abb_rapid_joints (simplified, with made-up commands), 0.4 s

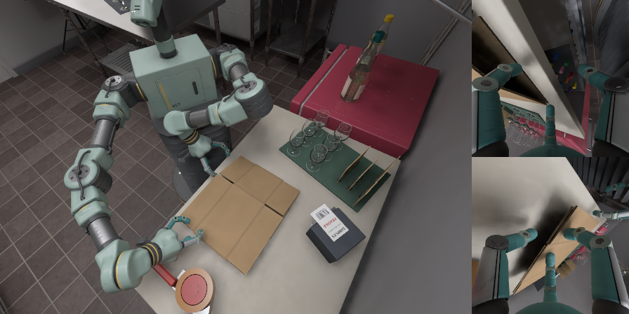R joints 89 25 -92 44 -86 118 41, 581 -147 56, -34 59 -73, -36 63 68, 49, tips 0 -33 146, 28 16 146, -28 16 146. L joints 106 -3 -107 125 -128 116 -55, 347 20 17, 31 35 -88, -71 -53 -46, 100, tips 0 57 147, 51 -29 147, -50 -29 147. Torso joints 271. Base. Camera 820 -45 754, -53 17 -83, 39 92 -6
T_ROB_R: MoveAbsJ [89.4,25.4,-91.8,44.0,-86.5,118.1,40.6], v10, fine, tool0;
T_ROB_R: g_MoveTo 48.8;
T_ROB_R: Set_thumb [0.0,-32.7,146.3];
T_ROB_R: Set_index [28.0,16.2,146.3];
T_ROB_R: Set_middle [-27.9,16.0,146.2];
T_ROB_L: MoveAbsJ [105.8,-3.5,-106.7,125.0,-128.4,115.9,-54.7], v10, fine, tool0;
T_ROB_L: g_MoveTo 99.8;
T_ROB_L: Set_thumb [0.0,57.4,147.0];
T_ROB_L: Set_index [50.6,-28.7,146.9];
T_ROB_L: Set_middle [-50.3,-29.1,146.6];
Set_torso [270.8];
Set_base [0.0,0.0,0.0];

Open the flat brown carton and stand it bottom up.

T_ROB_R: MoveAbsJ [89.4,25.0,-92.0,43.3,-86.5,118.2,40.3], v10, fine, tool0;
T_ROB_R: g_MoveTo 49.3;
T_ROB_R: Set_thumb [0.0,-32.8,146.2];
T_ROB_R: Set_index [28.4,16.7,146.0];
T_ROB_R: Set_middle [-28.4,16.7,146.0];
T_ROB_L: MoveAbsJ [106.0,-4.2,-107.1,124.6,-128.5,116.3,-54.2], v10, fine, tool0;
T_ROB_L: g_MoveTo 100.1;
T_ROB_L: Set_thumb [0.0,57.0,147.1];
T_ROB_L: Set_index [50.2,-28.7,147.0];
T_ROB_L: Set_middle [-49.7,-29.3,147.3];
Set_base [-0.2,0.1,0.0];
